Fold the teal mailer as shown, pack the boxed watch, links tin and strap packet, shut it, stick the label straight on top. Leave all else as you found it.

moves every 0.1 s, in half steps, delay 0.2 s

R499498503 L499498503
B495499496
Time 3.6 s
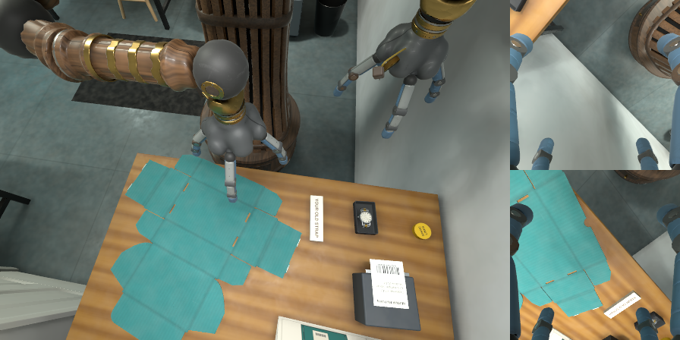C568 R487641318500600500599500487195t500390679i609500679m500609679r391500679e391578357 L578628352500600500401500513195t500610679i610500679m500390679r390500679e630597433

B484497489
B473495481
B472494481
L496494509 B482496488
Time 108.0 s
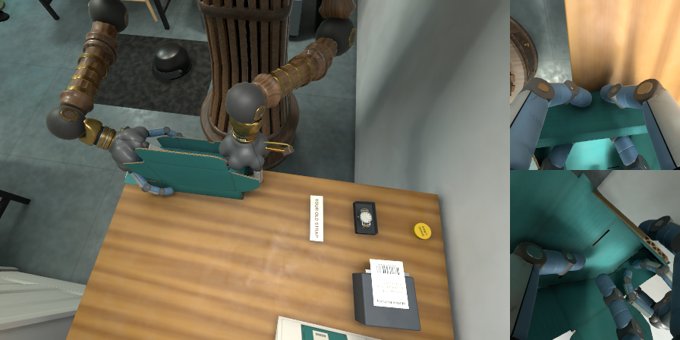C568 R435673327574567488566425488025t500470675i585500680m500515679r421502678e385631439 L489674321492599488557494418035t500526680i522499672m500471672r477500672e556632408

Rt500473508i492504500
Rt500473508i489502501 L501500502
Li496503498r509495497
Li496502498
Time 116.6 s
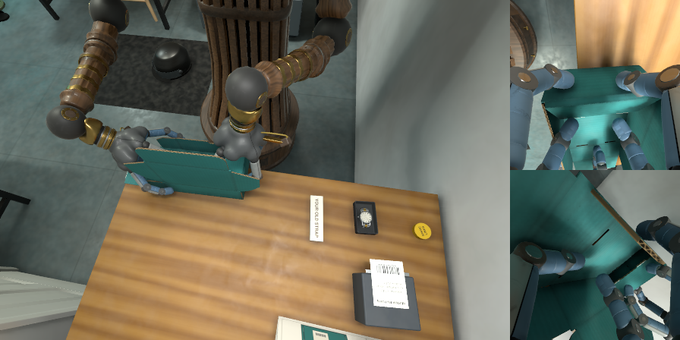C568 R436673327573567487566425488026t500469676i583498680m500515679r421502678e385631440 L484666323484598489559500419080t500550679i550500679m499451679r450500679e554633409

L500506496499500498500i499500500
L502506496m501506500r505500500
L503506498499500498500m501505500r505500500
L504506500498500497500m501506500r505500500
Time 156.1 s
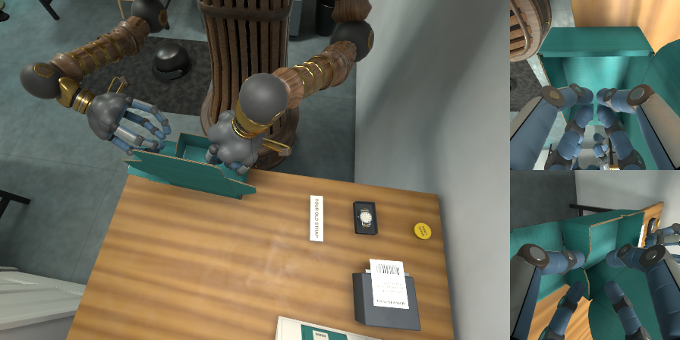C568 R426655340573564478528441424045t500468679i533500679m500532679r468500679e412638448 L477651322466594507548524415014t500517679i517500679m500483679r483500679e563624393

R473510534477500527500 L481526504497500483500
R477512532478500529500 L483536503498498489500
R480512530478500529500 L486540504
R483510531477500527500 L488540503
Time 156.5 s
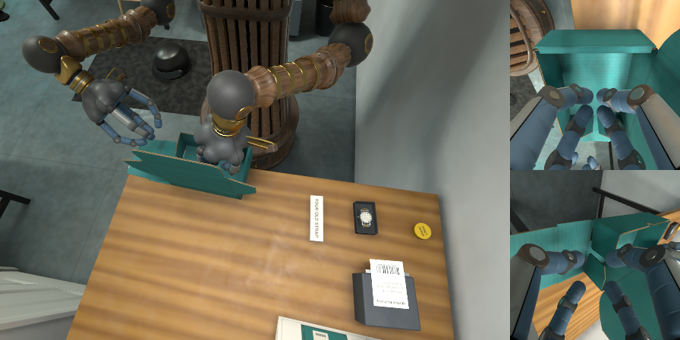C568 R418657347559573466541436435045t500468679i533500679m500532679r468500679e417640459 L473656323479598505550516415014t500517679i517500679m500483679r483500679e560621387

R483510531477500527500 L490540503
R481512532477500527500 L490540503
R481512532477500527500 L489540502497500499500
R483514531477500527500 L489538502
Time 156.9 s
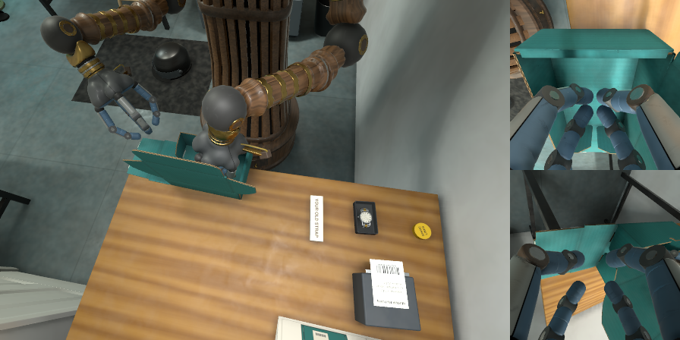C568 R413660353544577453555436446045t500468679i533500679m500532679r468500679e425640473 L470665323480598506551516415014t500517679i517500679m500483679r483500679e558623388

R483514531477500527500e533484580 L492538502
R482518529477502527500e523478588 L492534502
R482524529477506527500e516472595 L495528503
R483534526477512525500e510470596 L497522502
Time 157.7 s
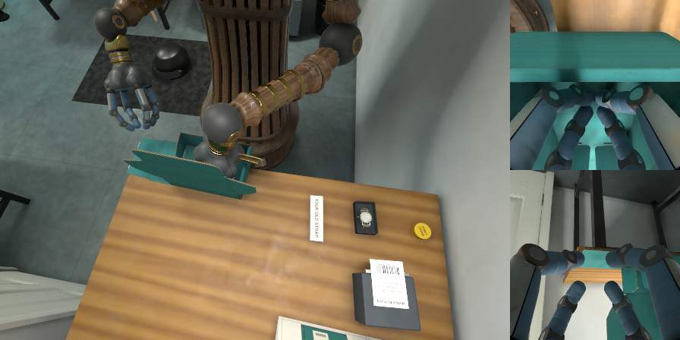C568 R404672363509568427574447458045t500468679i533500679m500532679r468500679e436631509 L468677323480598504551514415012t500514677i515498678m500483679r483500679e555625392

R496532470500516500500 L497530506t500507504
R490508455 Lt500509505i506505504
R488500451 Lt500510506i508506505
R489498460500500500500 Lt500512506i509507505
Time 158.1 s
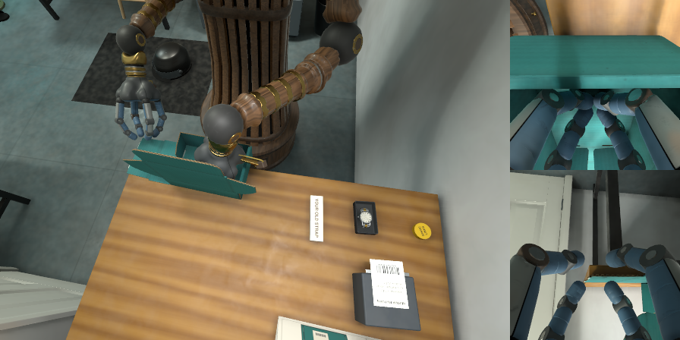C568 R402681359496567426567447448045t500468679i533500679m500532679r468500679e438630511 L468678322480598503551513415009t500511675i512496676m500483679r483500679e555625391

R494498478 Lt500513507i510508505m500501500
Lt500514507i510508506
Lt500515508i511509506
R501498502 Lt500516508i512509506
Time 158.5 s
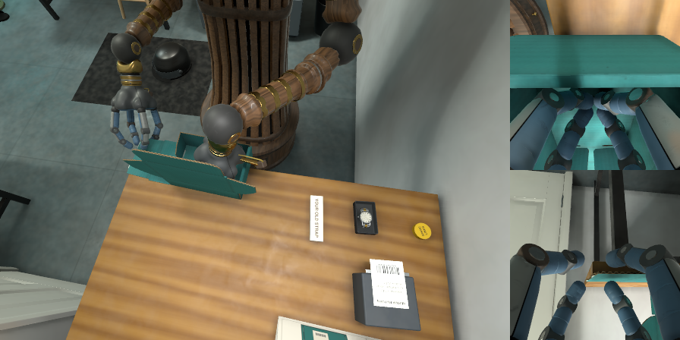C568 R400681352496567426567447448045t500468679i533500679m500532679r468500679e435633503 L468678322480598503551513415009t500511675i512497676m500483679r483500679e555625391

Lt500517509i513510507
R500496500 Lt500518509i514510507
R501478497500490500500 Lt500519509i515510507
R501454495500478500500 Lt500519509i516510507
R503448489500470500500 Lt500520510i517510508
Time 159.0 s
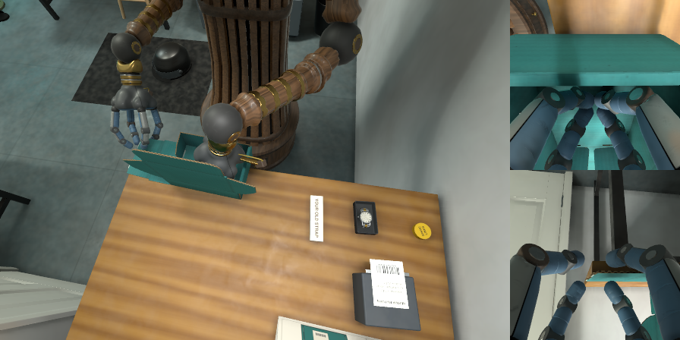C568 R400681352496567426567447448045t500468679i533500679m500532679r468500679e435633503 L468678322480598503551513415009t500512676i512498677m500483679r483500679e555625391

R506456487500466500500 L497530506t500521510i518510508
R508462486500462500500 Lt500522510i519509508
R508466486500460500500 Li519508508
R510468485499460498500i498501500 Lt500522510i520507508
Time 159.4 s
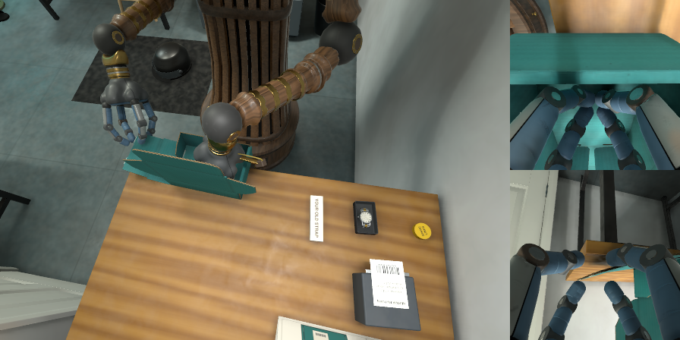C568 R402671351510567427577448463045t500468679i534500679m500532679r468500679e429635499 L468677323480598503551513415010t500513677i513501677m500484679r483500679e555625391

R513468483501462497500 Lt500523510i521507508
R516468484501462497500
R518470483499462498500 Li522506508
R520472483499462498500i498501499
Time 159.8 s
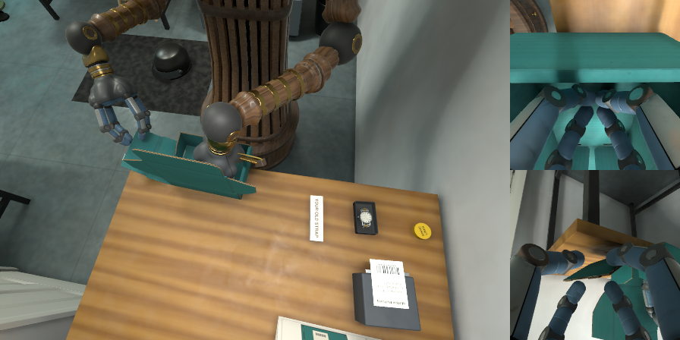C568 R405664348531567432584447487045t500468679i534499679m500532679r468500679e423638489 L468677323481598503551513415011t500514677i514502678m500484679r483500679e555625391

R522472482499462498500i497501499 Li523505509
R524470481499460498500 Lt500523509i523504509
R527470482498460497500
R531472482498462497500i498502499 Lt500524509i524503509
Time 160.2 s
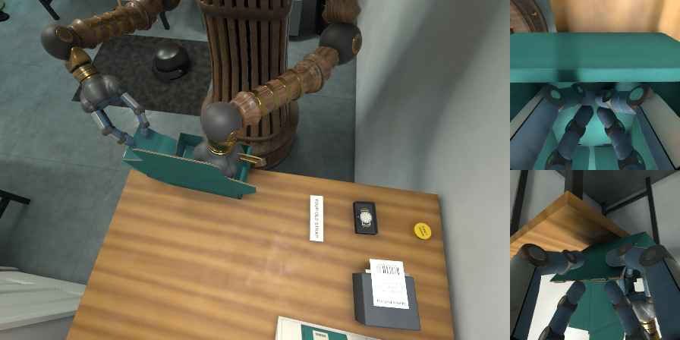C568 R410658345550565443584446512045t500468679i533499679m500532679r468500679e419640474 L468677323481598503551513415011t500514677i515502677m500484679r483500679e555625391

R536474479498462497500
R541474479499462494500 Li525502510
R545472478499464494500 Lt500523510i525501510
R553474476497466490500 Li526501510
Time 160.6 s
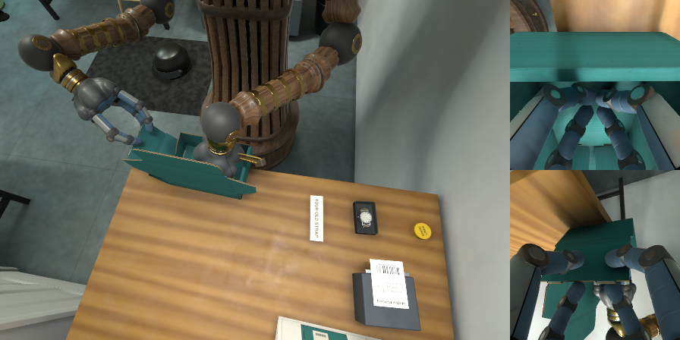C568 R417651342566563459575445537045t500468679i532500679m500532679r468500679e416640458 L468677323481598503551513415012t500515677i515503677m500484679r483500679e555625391

R563478473494468485500 Li527500510
R568492477489478485500 Li527500511
R566508482485488490500 Li528499511
R560522488481496495500 Lt500524510
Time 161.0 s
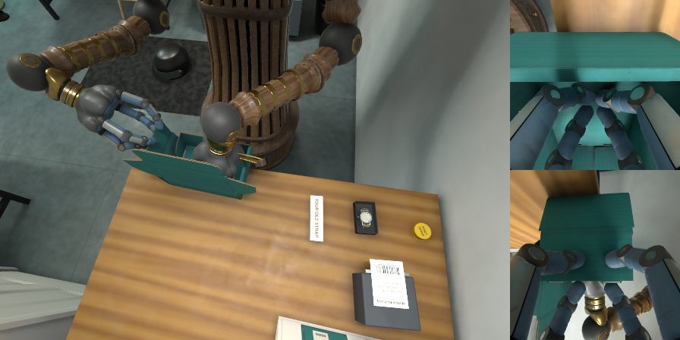C568 R429646337579556477558442556045t500468679i532501679m500532679r468500679e414637443 L468677323481598503551513415011t500515677i515502677m500484679r483500679e555625391

R551530491481500499500i501499501 Li529498511
R521530500489504513500
R487524505500506528500i503498501 Li530497511
R480514505504504523500t500499500
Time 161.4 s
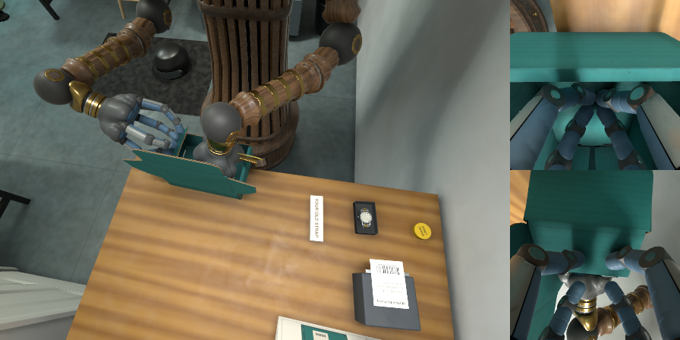C568 R442649334583550475552447567046t500468679i530502678m500533679r468500679e416638447 L468677323481598503551513415011t500515677i515502677m500484679r483500679e555625391

Ri506497503 Li531496512
Ri508497503
R500502500i509497504 Li532495512
R500502500501500502500i510497504 Lt500524510
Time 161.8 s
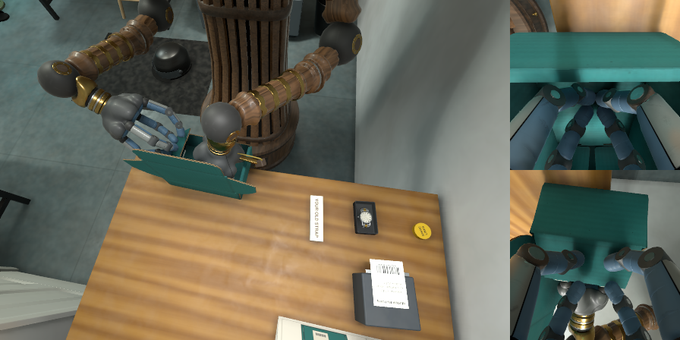C568 R439653335575561473561455565046t500467679i528502676m500533679r468500679e417639449 L468677323481598503551513415011t500514677i515502677m500484679r483500679e555625391

R500506500503502510500i510497504 Li533494512
R500510500506504522500i510497504 Li534493512
R500512500508504530500i511497504
R499512498509504532500 Li535492512
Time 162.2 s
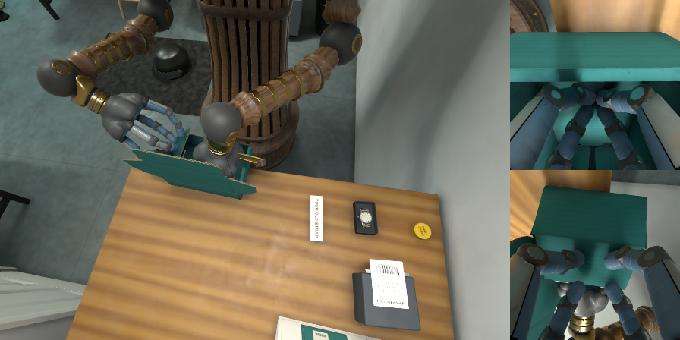C568 R439653335572564473562456565047t500467679i529500677m500533679r468500679e417638448 L468677323481598503551513415012t500515677i515502678m500484679r483500679e555625391

R497514499507504533500i511498504
R497514499506504531500 Li536491512
R500510500505504520500i509499504
R500508500i504500502 Li537491512
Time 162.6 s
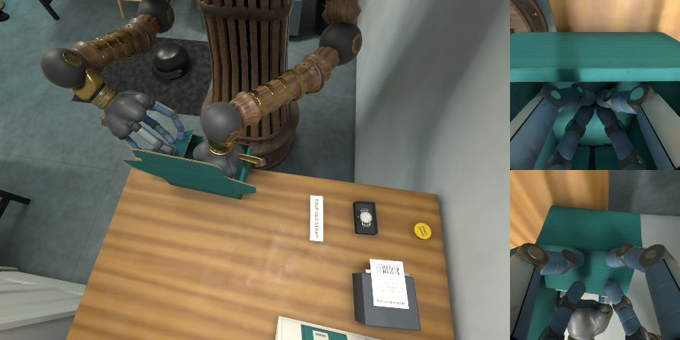C568 R437655335555580476573468560046t500467679i533499679m499533679r468500679e418638446 L468677323481598503551513415012t500515677i515502678m500484679r483500679e555625391

Ri500501500 Li537491512
Ri494501497m502500500 Li537490512
R500504500499500503500t500498500i496502497m502503500r497500500 Li538490512
R506518499503502512500t500492500i503501498m502509500r492500500
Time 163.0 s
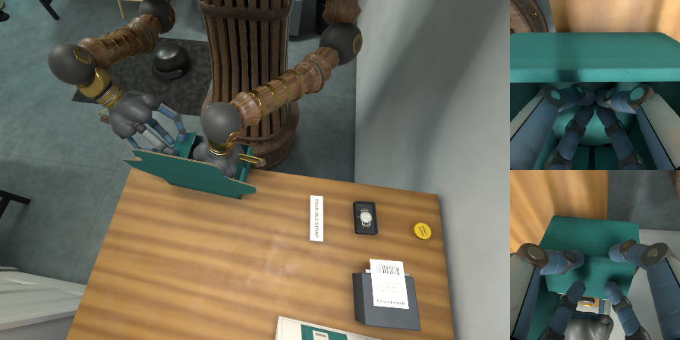C568 R437657335548585477576473559046t500467679i540498682m499533679r468500679e419638446 L468677322481598503551513415012t500515678i515502678m500484679r483500679e555625391

R513534499507504524500t500487500i510501499m502517500r487500500 Li538490512
R517536497507504533500t500485500i515500500m503523501r485500500 Li539489512
R517526497509506536500t500490500i511500500m503522501
R516518495509506536500m503517500
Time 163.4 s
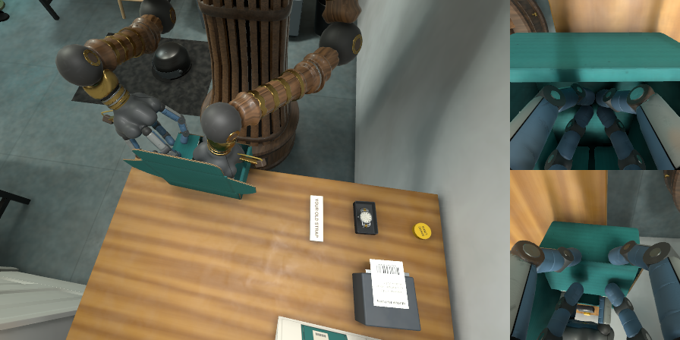C568 R438661335537590479580481557064t500457679i542500678m499541677r459500679e420638445 L468677322481598503551513415012t500515678i515501678m500484679r483500679e555625391

R513516495507504535500m502510500 Li540489511
R508510498505502525500m501504501
R504504500m501500501 Li540489511
Rm501499501
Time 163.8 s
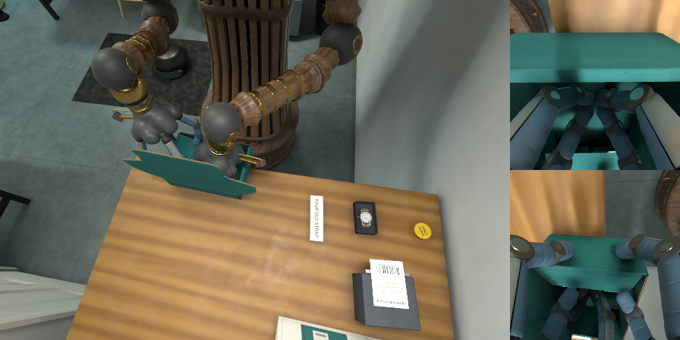C568 R440665334515597483584497553090t500450679i550500679m501559678r450500679e423637442 L468677322481598503551513415012t500515678i515501678m500484679r483500679e555625391

Rm501497501 Lt500523509
Rt500501500i499500500m501503501r501500500
R498508501499502503500t500504500i496500500m500497500r504500500
R498512501m500496500
R498516501499500505500t500504500i496500500r504500500
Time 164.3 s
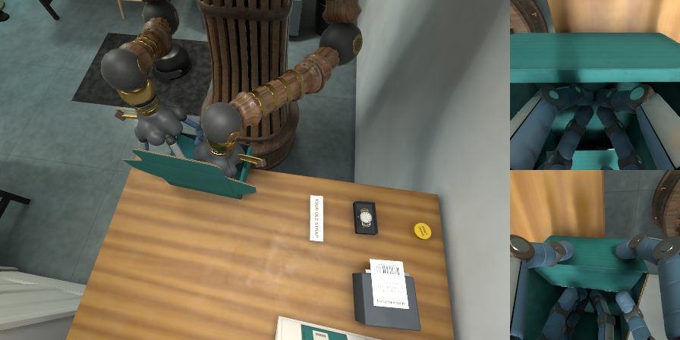C568 R441665334511598484585499553088t500450679i550500679m500558679r450500679e423637440 L468677322481598503551513415012t500515678i516500678m500484679r483500679e555625391

R497518502t500504500i501500500r504500500
R495516503499500505500t500499500i501500500m503496500r504500500
R495514503m503496500r504500500
R495514503500498504500r504500500
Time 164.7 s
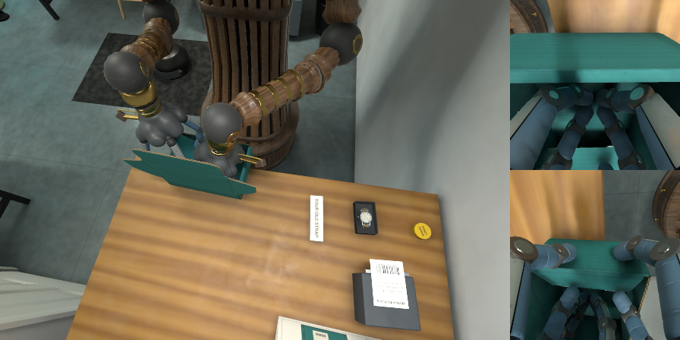C568 R440667334509598484585500552079t500455679i547500679m497554678r455500679e423637440 L468677322481598503551513415012t500515678i516500678m500484679r483500679e555625391

R495516503500498504500m504496500r504500500
R495514503499500505500m504497501r499500500
R494514506m504497501
R494512506500498504500m503497501
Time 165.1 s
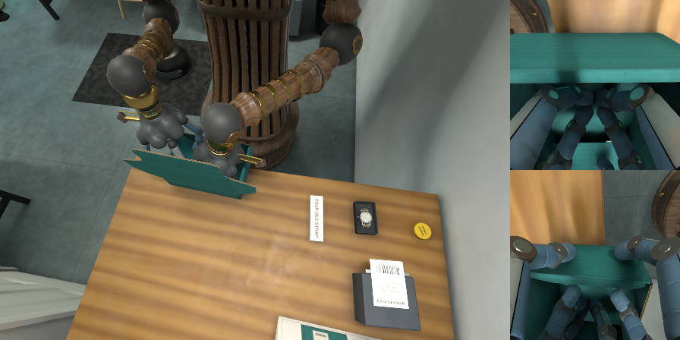C568 R439669334507599485585502552076t500453679i548500679m496549678r458500679e423637441 L468677322481598503551513415012t500515678i516500678m500484679r483500679e555625391

R495512503m504496500 Li538490512
R495510503500498504500t500505499i492500498m505493498r508500498
R493508504
R493508504
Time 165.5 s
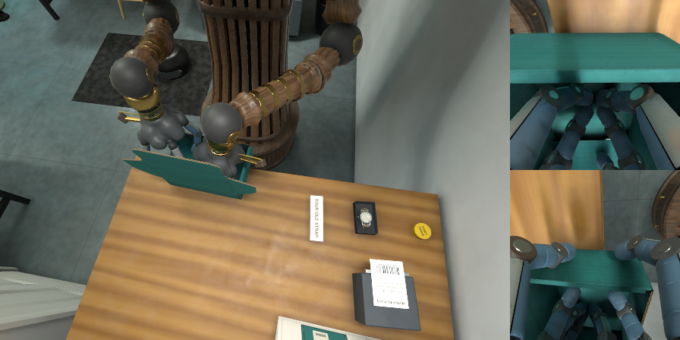C568 R439671334505599485585503552073t500453679i548500679m495545679r457500679e423637441 L468677322481598503551513415012t500515678i516500678m500484679r483500679e555625391

R493506504499500505500
R493506504 Lt500522508
R493506504
R493506504499498503500
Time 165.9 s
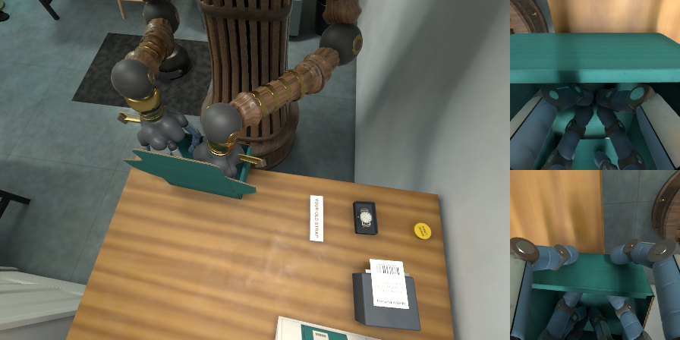C568 R438671334503599486586505551063t500457678i540500677m496540677r462501678e423637441 L468677322481598503551513415012t500515678i516500678m500484679r483500679e555625391

R493506504 Li538491512
R493506504
R491506505 Lt500520509
hold
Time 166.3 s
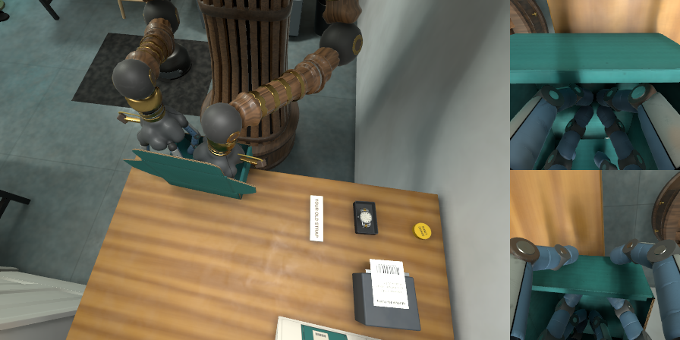C568 R437672334502599486586506551062t500457678i540500677m496539677r462501678e423637441 L468677322481598503551513415013t500516678i516499678m500484679r483500679e555625391

R496504505 Lt500519508
Rt500502499i498500499m504498499r505498498 Li538492511
Ri497500499m504497499r506498498 Lt500519508
R496502505t500503499i496500499m504496499r507499497 Li539492511
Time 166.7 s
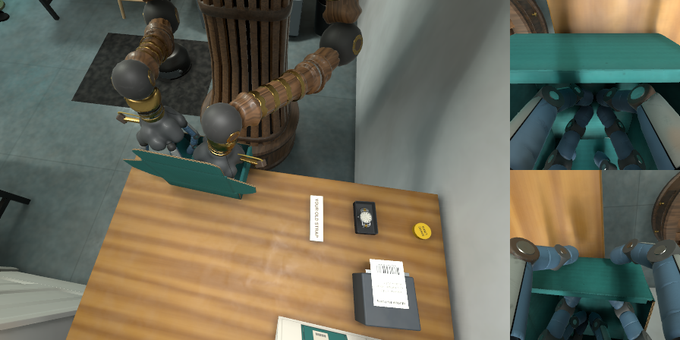C568 R436672334502599486586506551062t500457678i540500677m496539677r462502678e423637442 L468677322481598503551513415013t500516678i516499678m500484679r483500679e555625391

Rt500503499i496500499m504496499r508499497 Li539493511
Rt500503499i496500499m504496499r508499497
R498500504t500503499i496500498m503496498r508499497 Lt500519508
Rt500503499i496500498m503495498r508499497 Lt500518508
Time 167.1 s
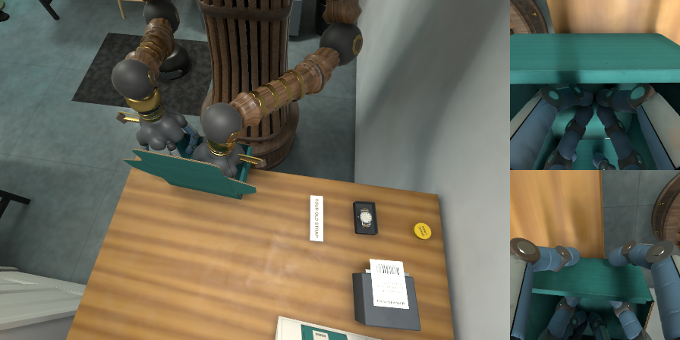C568 R436672335502599486586506551056t500460677i537500676m497536676r465501676e423637442 L468677322481598503551513415013t500516678i516499678m500484679r483500679e555625391

Rt500507498i492500497m503491497r512499496 Li539494512
R497500502t500507498i492500498m503491497r512499496
R495500503i493500498m503491497r512499495
R495502503t500503499i495500499m502492497r510498496
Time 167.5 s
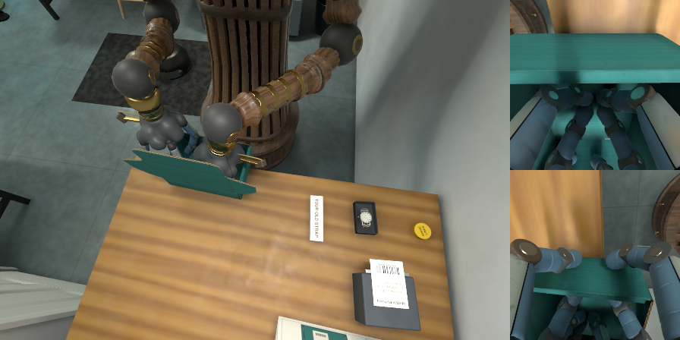C568 R436672335501599486585506552048t500465675i532500674m497532675r469501675e423637442 L468677322481598503551513415013t500516678i516499678m500484679r483500679e555625391

R492508502t500503499i496500498m502491496r510498495 Li539495512
R492512502501500497500t500503499i496500499m502491496r511498495
R490514503t500503499i496500498m502490496r511498495 Lt500517508
R490516503i496500498m502490495r512498494
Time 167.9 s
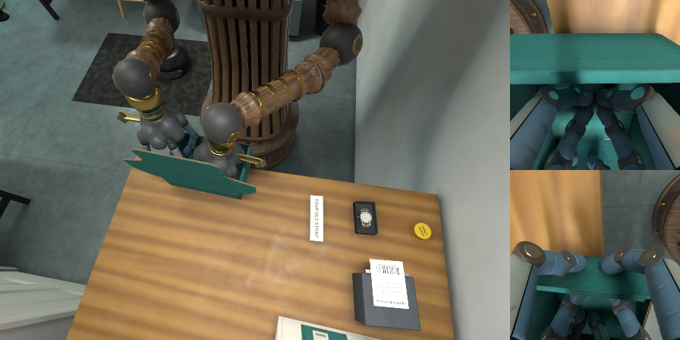C568 R437672335502599485585506552038t500471674i524500672m498529674r474502674e423637442 L468677322480598503551513415013t500516678i516499678m500484679r483500679e555625391

R490518503500502500500t500502499i495501498m503490495r512497494 Li539496512
R489518502t500502499i495501498m504490495r513497494
Rt500503498i494502497m504489495r513496493
Ri493502497r513495493
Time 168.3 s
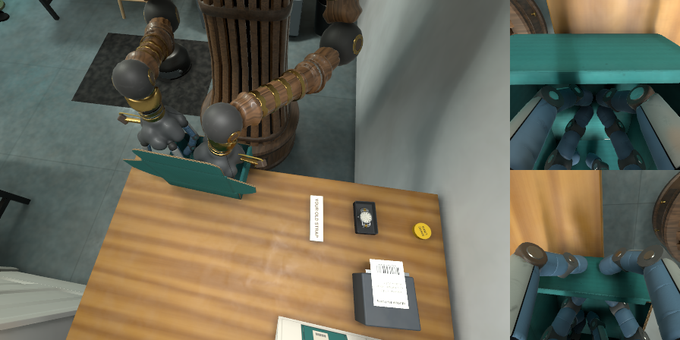C568 R437673335504599485585505552033t500473673i523498671m496526672r476504673e423637443 L468677322480598503551513415012t500515678i516499678m500484679r483500679e555625391

Rt500503499m505489495r513494493 Li539497512
Rt500503499i491502496m506488495r514494493
R490506503t500504498i491502495m506487494r515494492 Li540498512
R490500503i490502494m506486493r516494491
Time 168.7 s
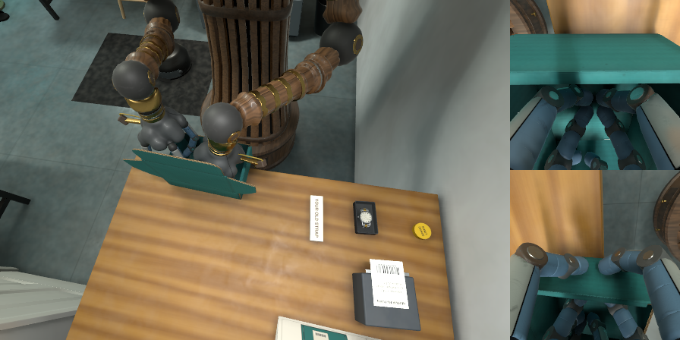C568 R437673335504599485585505552029t500475672i522498671m494524671r477506672e423638443 L468677322480598503551513415012t500515678i516499678m500484679r483500679e555625391

R492494502502502503500t500505497i489503494m506486492r517494490
R494486501m506485491r518494489 Li540499512
R494482501i489503494r517494490
R495480503499500503500m506487493
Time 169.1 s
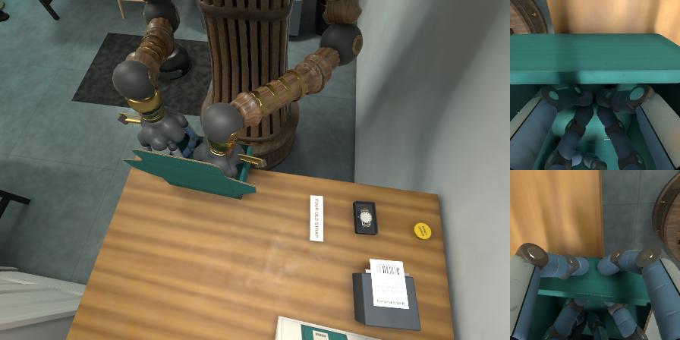C568 R437673335503599485585505552027t500476671i521497670m494522671r479506672e423638443 L468677322480598503551513415012t500515678i516499678m500484679r483500679e555625391

R497484502m506490494
R496490500 Lt500517507i540500511
R493496500m505492495r511495493
hold
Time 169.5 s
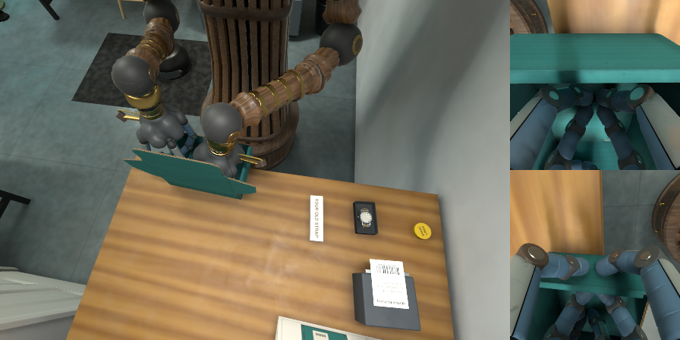C568 R437670335502599485585506552022t500476671i519496670m495518669r484505670e423637442 L468677322481598503551513415012t500516678i516499678m500484679r483500679e555625391

hold
R493500500 Lt500516507i539501512
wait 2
R493496500501502497500 L497516511t500502503i510501506m500505500r505500500
R495492499500500496500 L499498514t500497501i499501502
R495486499499500494500 L499488519506494503500t500494500i494500500m500505500r506500500e505502504
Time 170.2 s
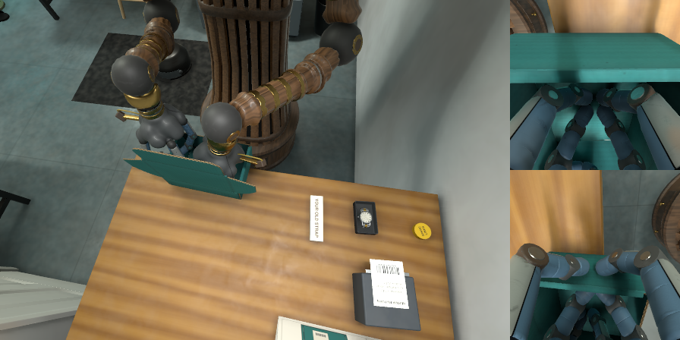C568 R437670335502599485585506552021t500477671i519496670m495518669r484506669e423637442 L468677322480598503551513415013t500516678i517499678m500484679r483500679e555625391

R497482499497500490500 L499480522509486504500t500492499i492500499m500506500r506500500
R499486503496498489500 L497482515511476503500t500493499i491500498m500506499r506500499
R498490504496498486500 L498494508514470504500t500493499i492500499m500506499r507500499
R494492501497498483500 L498500504515468503500t500492496i489500494m500510494r511500494
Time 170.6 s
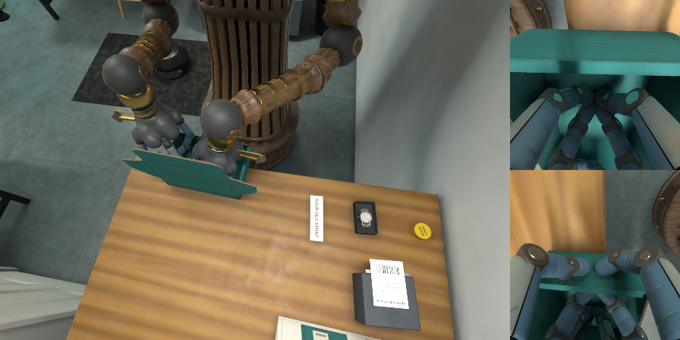C568 R436668334507599484585502552021t500477671i519495670m496517669r484505669e423638442 L467674325479598506555517418005t500513680i514500680m500488680r488500680e556626392

R494494501496498481500 L497502502515466503500t500482489i475500484m500525484r526500484
R496494500494498482500 L496502500514466504500t500474482i463500472m500537473r538500472
R497494502494498482500 L497502502514466504500t500474483
R497492502494498482500 L496500505515468503500t500482488i473500481m500528481r528500481
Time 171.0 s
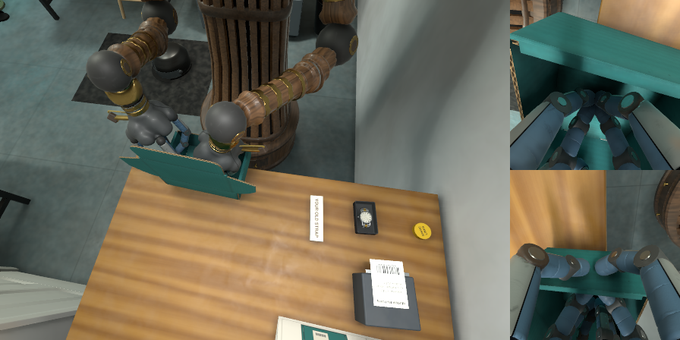C568 R436666334518597482584494554020t500477670i519495669m496517669r484505669e421638443 L467673326475596511573526436000t500510680i511500680m500490680r490500680e553627394

R497492502494498482500r511495493 L496500505515468503500t500488493i482501489m501518489r519499489
R496492500494498482500t500502499i491507495m504492495 L497502502513466502500t500495497i491501495m501509495r509499495
R496492500496498481500r512495492 L498502504513466502500t500497497i494501496m501506496r506499496
R497492502496498481500i491509496m504491494r513495491 L498502504515468503500m502507496
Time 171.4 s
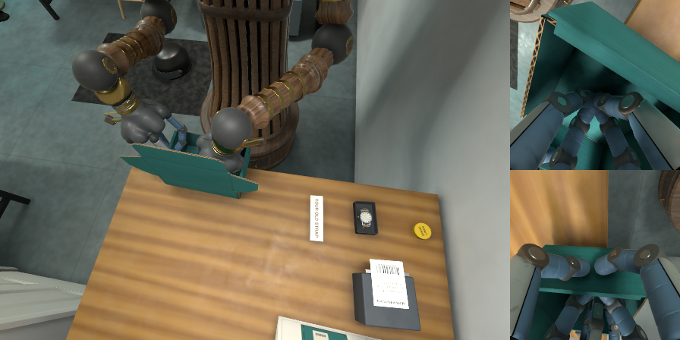C568 R435665334530593480582486556020t500478670i519493669m496518669r483505670e420638445 L466673326469594515585534460000t500509679i511500680m501490680r490499680e551628396

R497492502494498482500 L499502503515468503500i493501496m502507496r507499496
R497496502494498482500i492510496m505490493r514494489 L498502504514466504500t500492496i487501493m501513493r513499493
R494496501494498482500i492510497r515493489 L496502505514466504500t500482490i473500483m500527483r527500483
R495496503495498480500i491507497m505490494r513494491 L496502505514468504500t500474483i462500471m500538471r538500471
